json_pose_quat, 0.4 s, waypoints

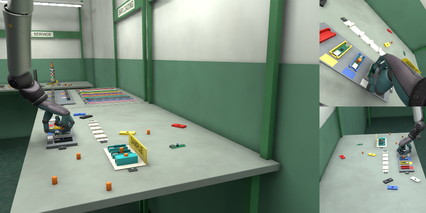R 336 253 22, 0 -3 -100, 89 46 -2, 15, tips 17 25 107, 17 67 108, 6 45 63, -10 42 56, -22 42 51. Base. Camera 759 -671 302, -5 98 -19, 100 5 -1
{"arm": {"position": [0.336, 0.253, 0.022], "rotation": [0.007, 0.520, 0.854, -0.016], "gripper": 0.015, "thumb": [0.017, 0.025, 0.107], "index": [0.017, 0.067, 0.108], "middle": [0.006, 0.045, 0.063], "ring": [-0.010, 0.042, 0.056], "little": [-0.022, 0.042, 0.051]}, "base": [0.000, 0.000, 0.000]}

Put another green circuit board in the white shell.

{"arm": {"position": [0.338, 0.252, 0.018], "rotation": [0.017, 0.520, 0.854, 0.014], "gripper": 0.000, "thumb": [0.017, 0.031, 0.104], "index": [0.019, 0.059, 0.105], "ring": [-0.011, 0.042, 0.057]}}
